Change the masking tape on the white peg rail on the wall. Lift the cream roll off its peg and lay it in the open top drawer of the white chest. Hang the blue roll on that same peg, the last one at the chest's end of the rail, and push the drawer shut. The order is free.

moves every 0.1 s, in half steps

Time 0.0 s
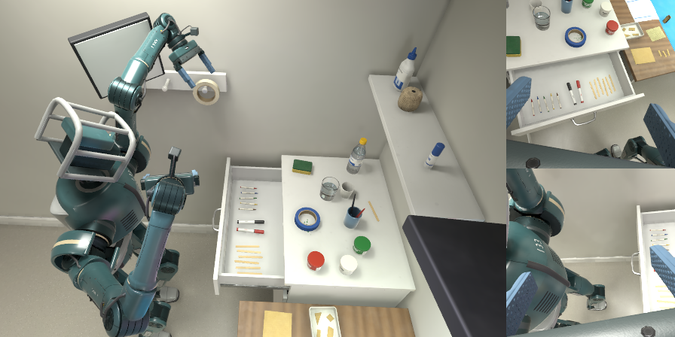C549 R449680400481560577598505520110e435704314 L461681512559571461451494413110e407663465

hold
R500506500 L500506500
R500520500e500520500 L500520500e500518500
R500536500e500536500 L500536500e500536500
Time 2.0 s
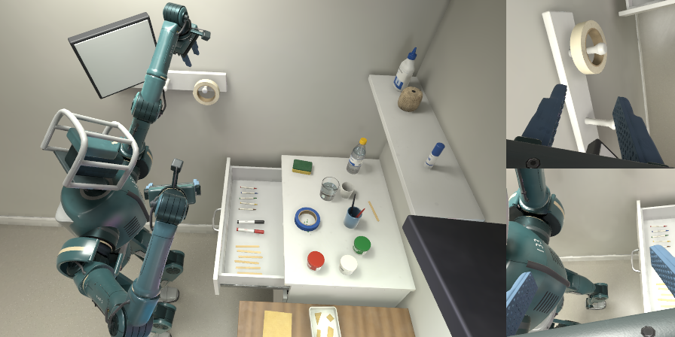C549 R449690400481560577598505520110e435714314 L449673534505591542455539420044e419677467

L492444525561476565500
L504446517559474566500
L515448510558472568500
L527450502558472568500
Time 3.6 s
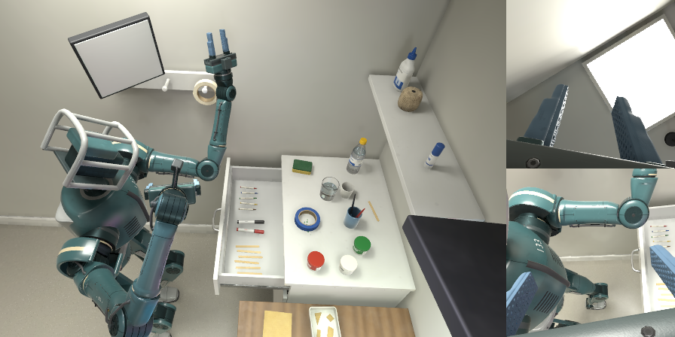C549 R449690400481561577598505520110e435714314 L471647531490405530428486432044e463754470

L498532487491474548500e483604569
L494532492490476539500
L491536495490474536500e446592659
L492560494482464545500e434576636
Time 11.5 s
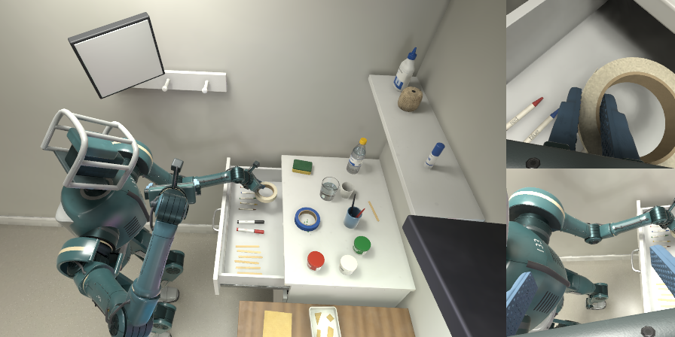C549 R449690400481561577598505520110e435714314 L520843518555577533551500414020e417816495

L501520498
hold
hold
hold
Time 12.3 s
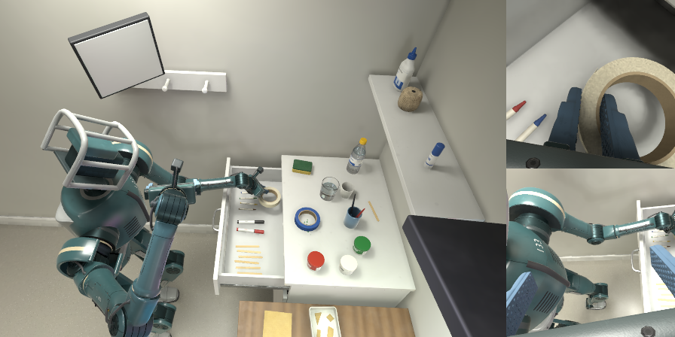C549 R449690400481561577598505520110e435714314 L526853517555577533552500414019e420814494

L550556490
L541550492498502499500
L529538493
L517528496
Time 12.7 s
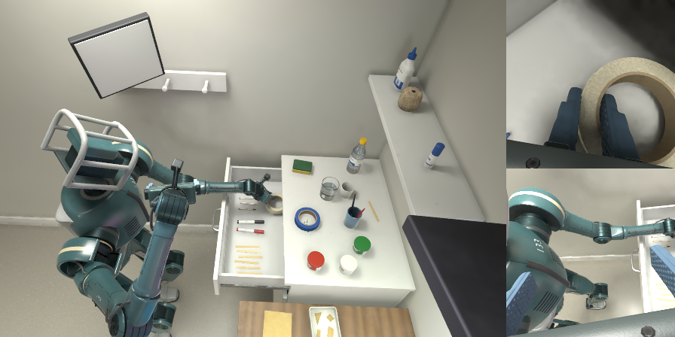C549 R449690400481561577598505520110e435714314 L534863515555577533551500414019e430809491

L510522498
L506518500500500500525
L506510500
hold
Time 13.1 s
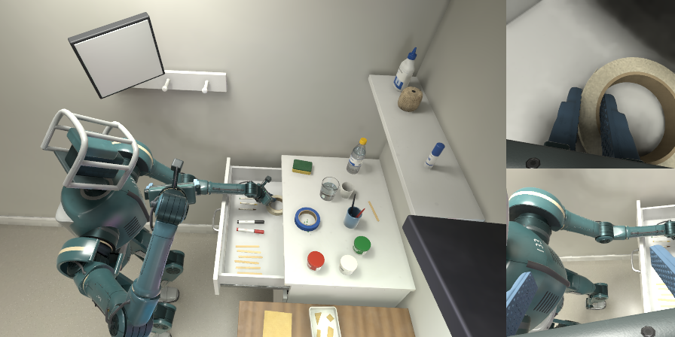C549 R449690400481560577598505520110e435714314 L536866515555576533551500414019e432808491

hold
hold
hold
hold
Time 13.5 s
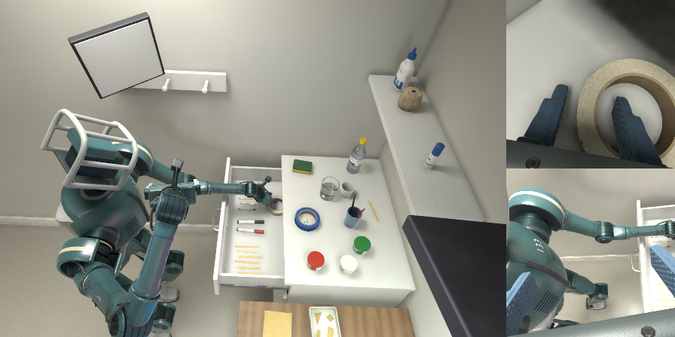C549 R449690400481560577598505520110e435714314 L536866515556576533551500414044e432808491

hold
hold
L494492500
L486478501
L474458499e465524501
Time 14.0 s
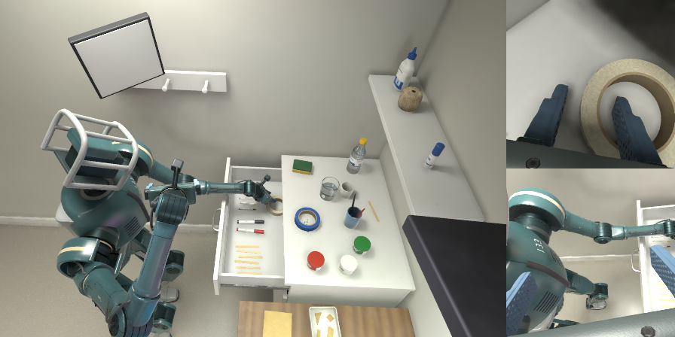C549 R449690400481560577598505520110e435714314 L534862515556576533551500414044e430809491

L469438497501500498500e459526502
L473422488501502498500e466520503
L483410480501504498500e480510504
L494406474501506496500e494502500
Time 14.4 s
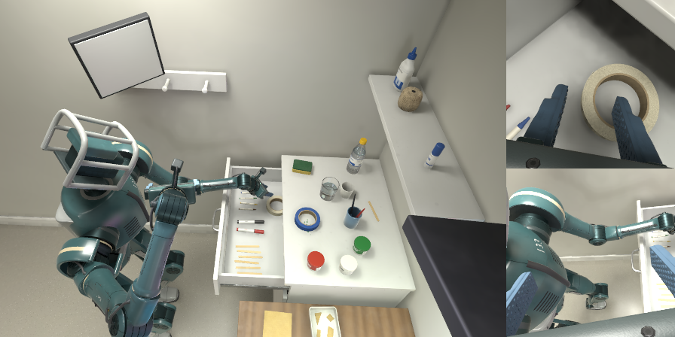C549 R449690400481560577598505520110e435714314 L528845512558575532549500413044e423814492

L500402469501508496500e505498497
L500400466503508497500
L501402464503506497500
L508406462501506496500
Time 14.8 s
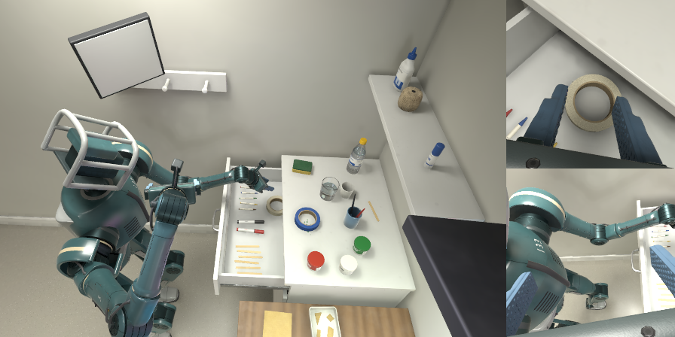C549 R449690400481560577598505520110e435714314 L529826505561573530544500410044e425812491

L519410456501508496500
L534424445502510494500e544474477
L552442436502512494500e548470468
L567468431502512494500e548466465
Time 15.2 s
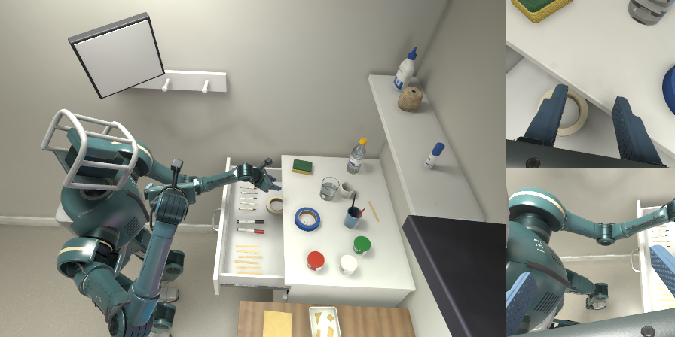C549 R449690400481561577598505520110e435714314 L538808492567570526536499407044e434807487

L577486431502510494500e548462465
L580496431502510494500e547458464
L578500430504512493500e544456464
L573502436502510494500e540454466
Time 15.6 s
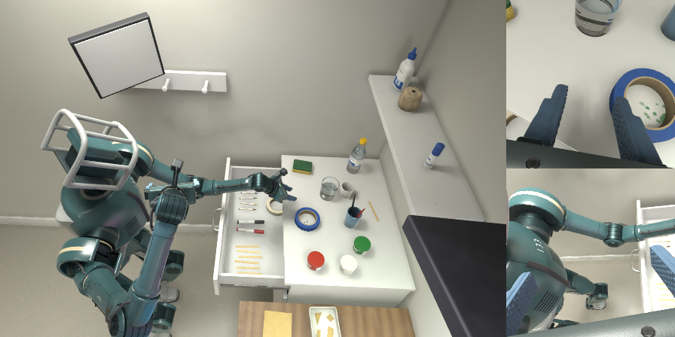C549 R449690400481561577598505520110e435714314 L554808477572566522529500404044e445798479

L564502444501508496500
L546502461501508496500
L528502476
L512502489500502497500
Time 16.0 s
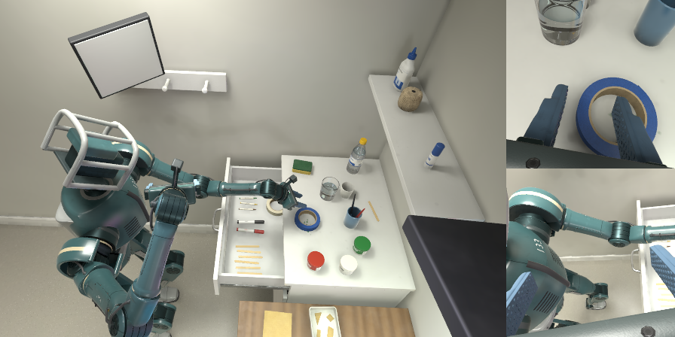C549 R449690400481561577598505520110e435714314 L563808469574565519525500403044e451789474

L504500495
hold
hold
L504514501
L507532501
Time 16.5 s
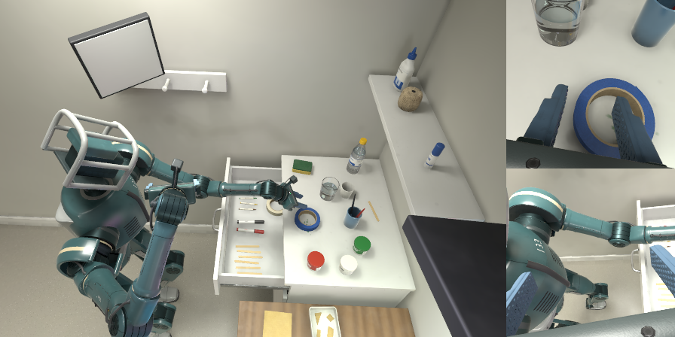C549 R449690400481560577598505520110e435714314 L564809469574564519525500403044e451789474

L512552502
L516568503
L516562503
L516546503500502500500
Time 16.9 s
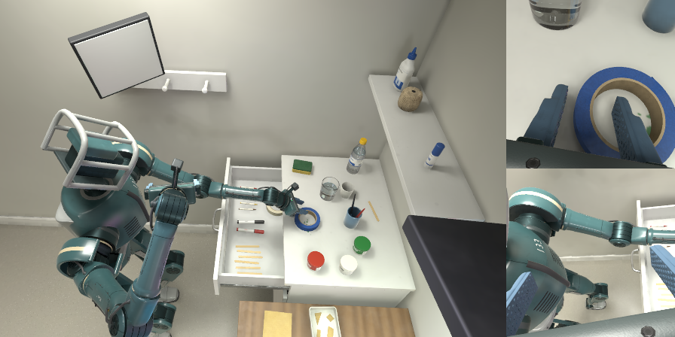C549 R449690400481561577598505520110e435714314 L567822470574564519525500403044e452788473

L513532503
L510522503500500500460
L507514501500500500460
L503506500500500500460
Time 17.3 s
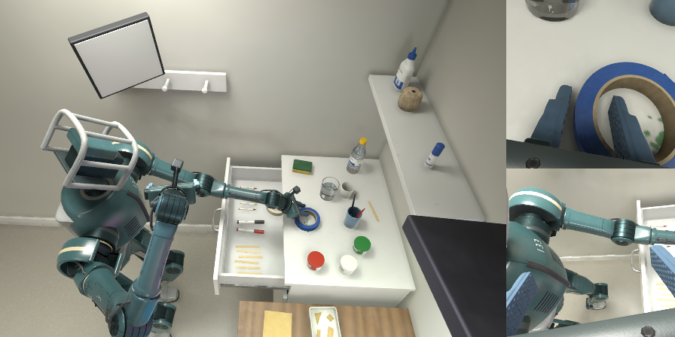C549 R449690400481561577598505520110e435714314 L569827470574564519525500403033e455783472

L500502500500500500467
hold
hold
hold
hold
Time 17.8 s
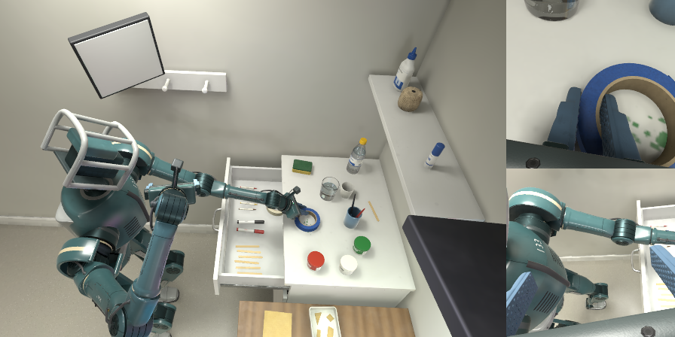C549 R449690400481560577598505520110e435714314 L569827470574564519525500403021e455783472

L494488500
L490472499
L483444501
L475420502
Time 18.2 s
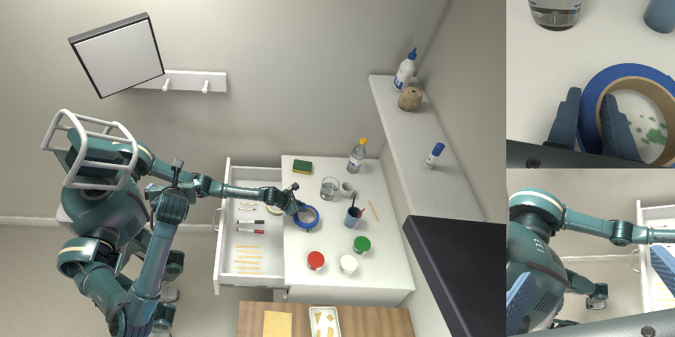C549 R449690400481560577598505520110e435714314 L566819470574564519525500403021e452787474

L465406504501496498500e482528506
L457402511504494495500e482526503
L446406520506488490500
L436414529509482484500
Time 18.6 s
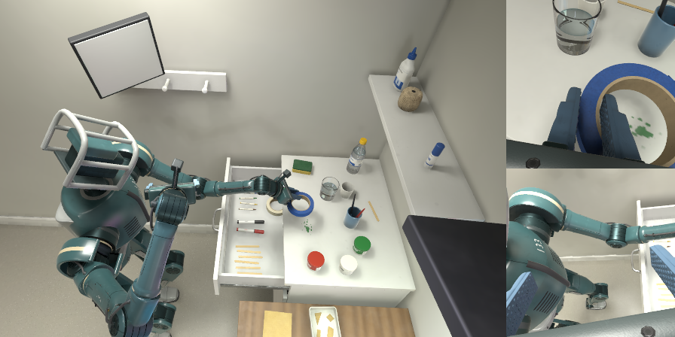C549 R449690400481560577598505520110e435714314 L556798473576559525530502405021e448794476

L431430535512478479500
L431442538515474479500
L432448540517472477500
L432450540515472476500
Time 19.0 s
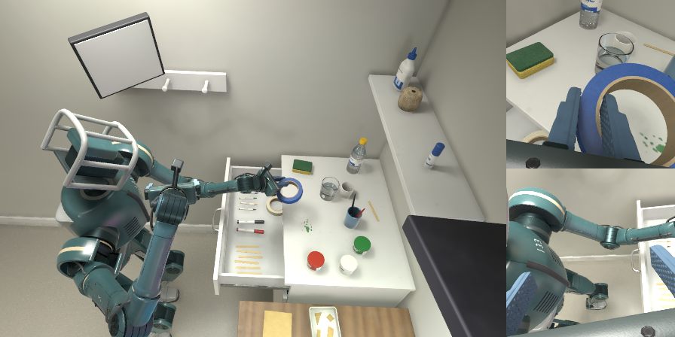C549 R449690400481560577598505520110e435714314 L541786482578543545548506412021e441802479

L434452538515474476500e468530507
L435452536516474475500
L436454535516474475500
L436454535515472476500
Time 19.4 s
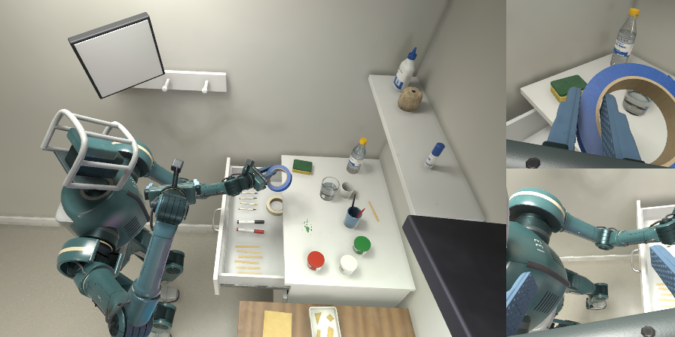C549 R449690400481560577598505520110e435714314 L527776490574523564564505424021e434808482

L437456533515472476500
L439456532516474475500
L439456532518474476500
L437456531517474477500
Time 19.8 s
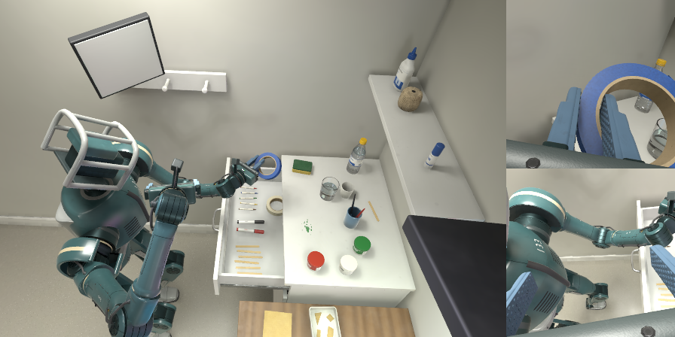C549 R449690400481560577598505520110e435714314 L514766497562502579579501438021e430810485

L437458531515474476500
L439458529515474476500
L439458529515474476500
L437458528515474476500
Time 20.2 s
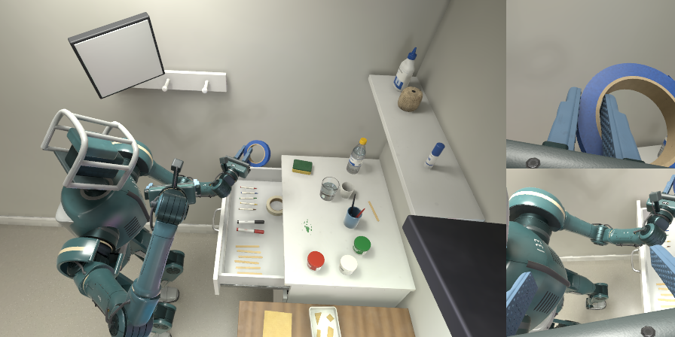C549 R449690400481560577598505520110e435714314 L500757504544484588588492454021e428811490

L436458529515474476500
L434458528515474476500
L435458527515474476500
L435460527515474476500
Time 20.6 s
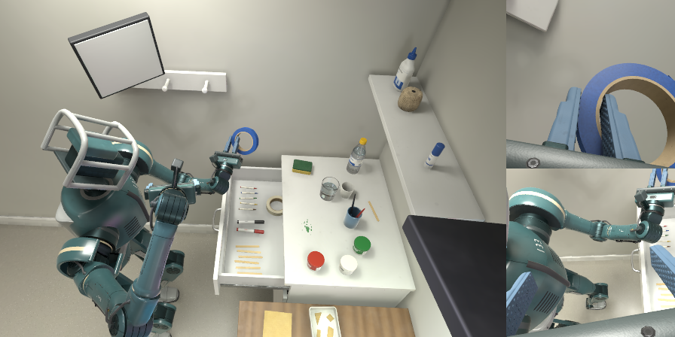C549 R449690400481560577598505520110e435714314 L486748510522467592593481470021e426811495

L433458527517474477500
L431458528517474477500e493496523
L431460528515474476500e491500513
L430458527515474476500e492498519
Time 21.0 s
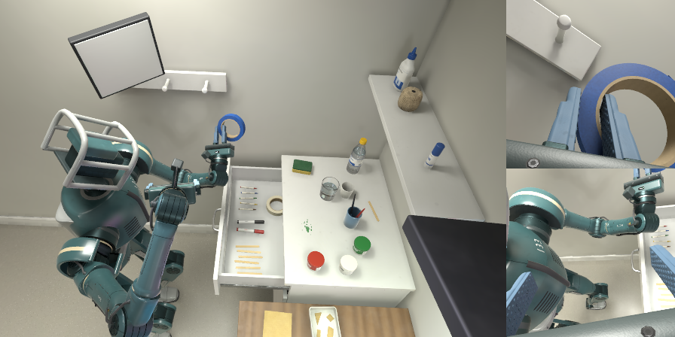C549 R449690400481560577598505520110e435714314 L471739516498455589593467486021e424810500

L428458526515474476500e494490532
L427458527515474476500
L424456530517474477500
L423456532515474479500
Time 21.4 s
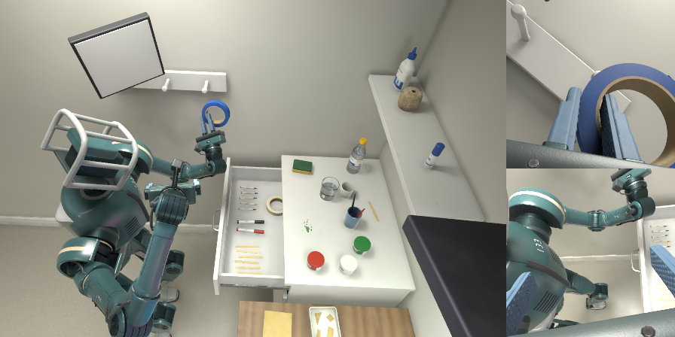C549 R449690400481560577598505520110e435714314 L457731522475448582589454497021e423808508

L430460543512478479500
L440470552511482483500e479480553
L464484545508490491500e478484544
L487494534504496495500e486490525
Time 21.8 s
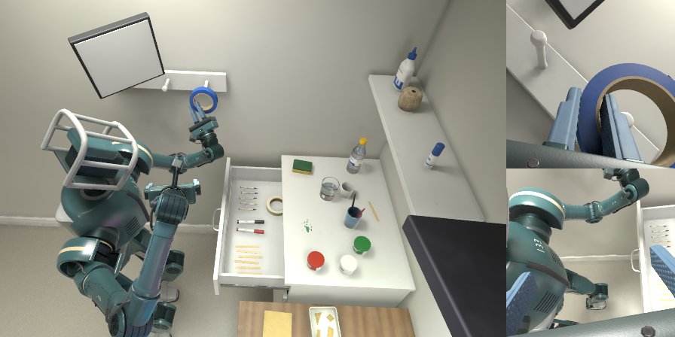C549 R449690400481561577598505520110e435714314 L444724532458445572582443504021e419804518

L499500517e495496509
Le499498502
hold
L500500500
L500500503
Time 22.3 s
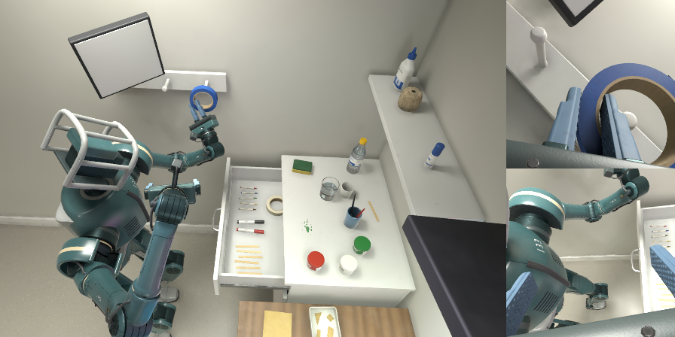C549 R449690400481561577598505520110e435714314 L444724534458445572582443504021e418804519

L499500510498498499500
L500502521
L500504537499498502500
L501504548499498502500
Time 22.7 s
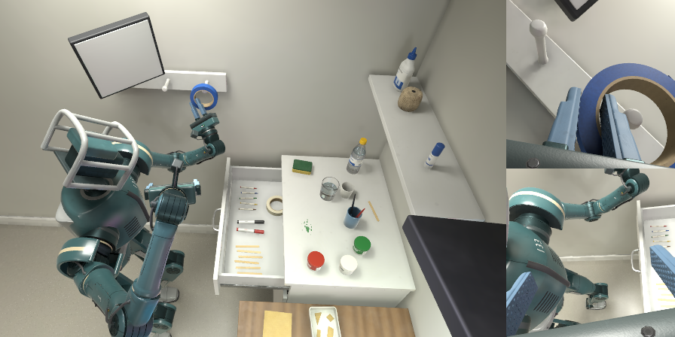C549 R449690400481560577598505520110e435714314 L444725539457446572582443506021e416803521

L500504552
L501506551
L503508549e479492522
L502508547
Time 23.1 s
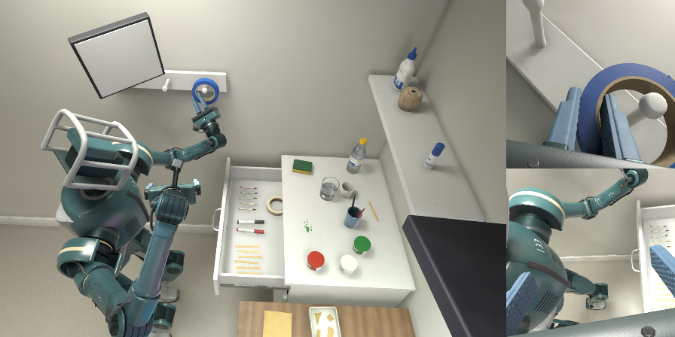C549 R449690400481560577598505520110e435714314 L445726550456446572582443507021e412802525

L501514533
L500518516
L500518506
L502516501500500500524
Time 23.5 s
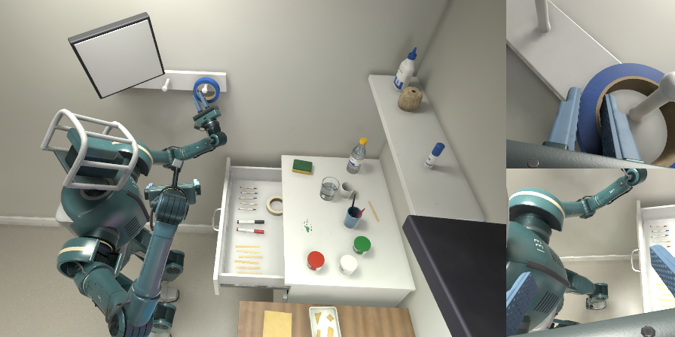C549 R449690400481560577598505520110e435714314 L445729555456446572582443507021e409803526

L501512498
hold
hold
hold
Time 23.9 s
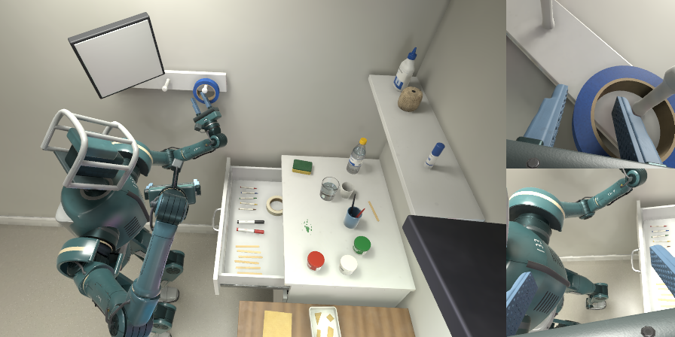C549 R449690400481560577598505520110e435714314 L445731554456446572582443507045e408803525

hold
hold
hold
L503504487
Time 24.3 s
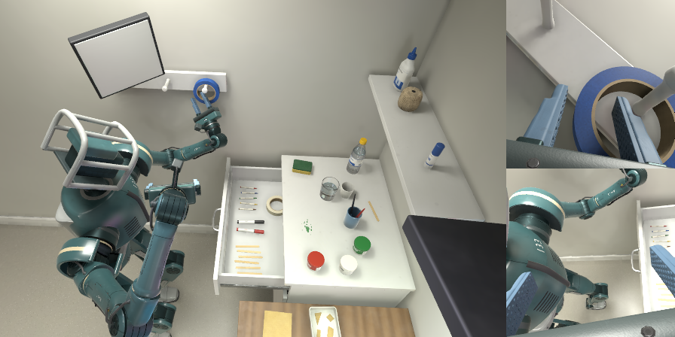C549 R449690400481560577598505520110e435714314 L445731554456446572582443507045e408803525

L506508471e511516475
L512514452499502502500e519528453
L518520436496504505500
L523530439491510511500
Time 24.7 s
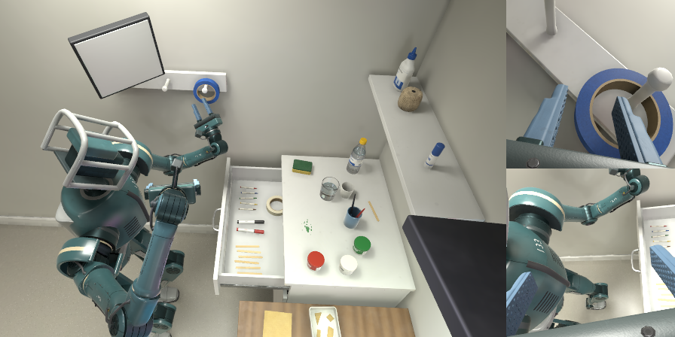C549 R449690400481561577598505520110e435714314 L447734545458446573583444506045e412808517

L524540450486518517460
L525548461482522521460
L526552470481522523460
L528558474481524523500
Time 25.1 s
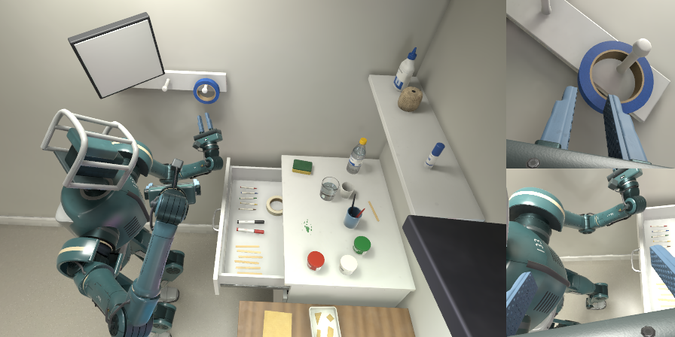C549 R449690400481561577598505520110e435714314 L453744535478452585591457500023e408814508

L526562475481524523500e464522475
L525564474481522523500e464518477
L525566474481522523500e464516475
L525566474479524522500e465516473
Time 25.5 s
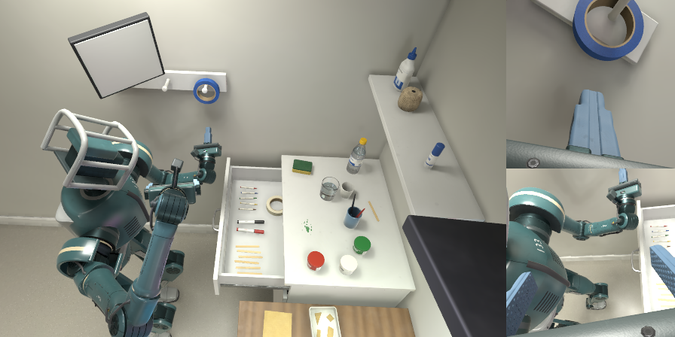C549 R449690400481561577598505520110e435714314 L458758529501463593596473488000e400819503

L525566474479524522500e465514476
L526566472481524523500
L526566472481524523500
L522566471481522523500
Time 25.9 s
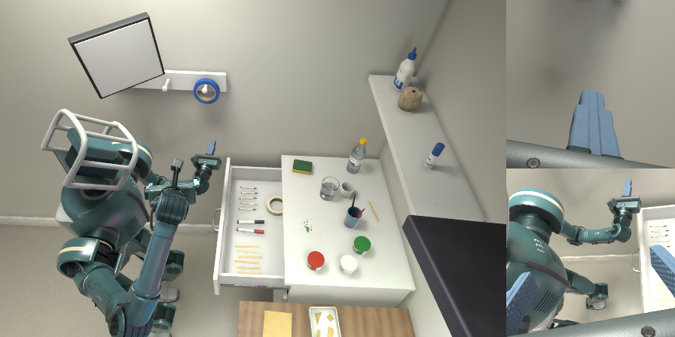C549 R449690400481560577598505520110e435714314 L464773523523480595595486474000e392821498

L519566469481522523500
L517564467479524522500
L514562465479524522500
L510562464481524523500e470500493
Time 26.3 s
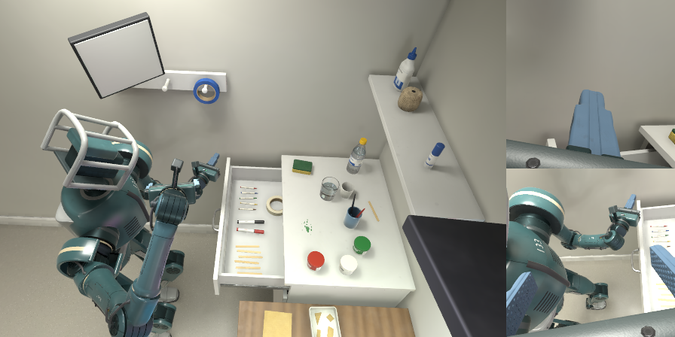C549 R449690400481561577598505520110e435714314 L467787516541500591591497459000e385823493

L508562462479524524500e470500495
L504560461479524524500e471500494
L501558459481522523500e471498491
L498556456481522523500
